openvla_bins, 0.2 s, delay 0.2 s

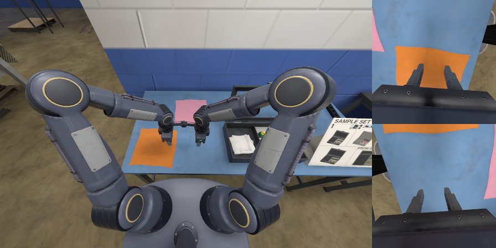R 70 93 708, -2 58 81, 3 -81 58, 45. L -90 88 709, 3 58 82, -3 82 -58, 45. Base. Head 0 54. Camera 743, 0 -58 -81

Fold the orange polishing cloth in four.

100 131 135 128 129 128 104 96 129 134 128 128 130 105 128 128 128 128 128
